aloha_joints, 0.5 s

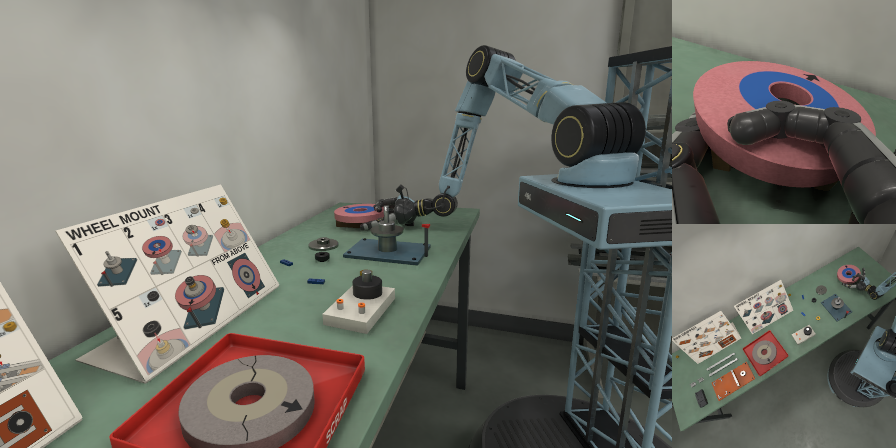R joints 82 64 17 116 130 66 -110, 525 -580 34, 91 -36 -19, -32 -93 19, 152, tips 0 -88 174, 30 -25 120, 0 126 156, -30 71 178. Torso joints 556. Camera 636 943 439, 2 -96 -27, -100 0 -6
[1.429, 1.111, 0.302, 2.019, 2.264, 1.150, -1.917, 1.00, 0.000, -0.088, 0.174, 0.030, -0.025, 0.120, 0.000, 0.126, 0.156, -0.030, 0.071, 0.178, 0.556]

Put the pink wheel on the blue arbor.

[1.435, 1.095, 0.309, 2.030, 2.261, 1.168, -1.912, 1.00, 0.000, -0.084, 0.176, 0.030, -0.025, 0.118, 0.000, 0.126, 0.156, -0.030, 0.071, 0.178, 0.556]
